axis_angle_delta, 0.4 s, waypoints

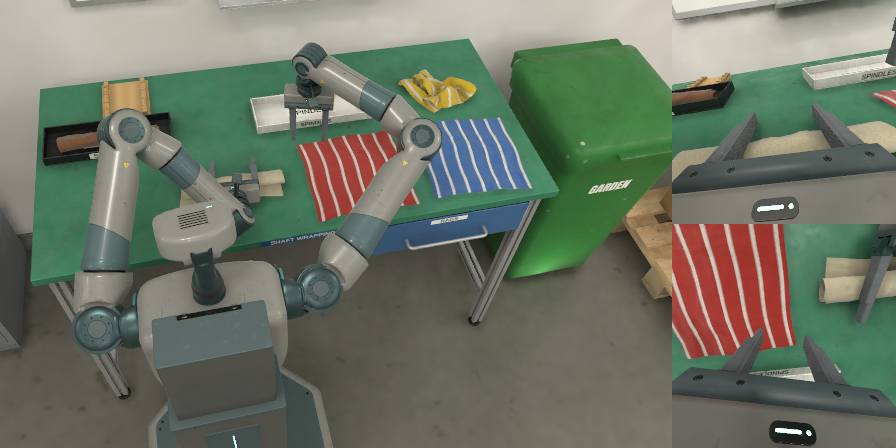R 568 -327 951, 0 0 -100, 26 97 0, 72. L 561 -105 885, 97 -6 -25, -6 -100 1, 99. Base. Camera -653 -50 2195, 58 -18 -80, -23 -97 5

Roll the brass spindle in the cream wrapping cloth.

right position: 0.0 0.0 0.0
left position: -1.9 0.1 0.3; rotation: 0.94 -0.32 -0.09 0.5; gripper: 9.9
